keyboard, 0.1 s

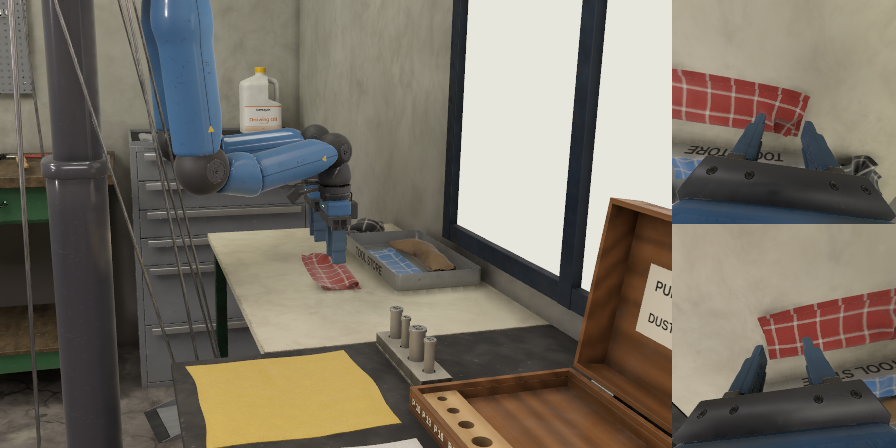R 5 419 1520, 3 100 1, -20 0 98, 51. L -38 419 1706, 3 100 1, -20 0 98, 51. Base. Camera 1289, 0 23 97, 100 -1 0

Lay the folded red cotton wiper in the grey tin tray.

R> d1 f9 w1 j1 L> d1 f9 j1
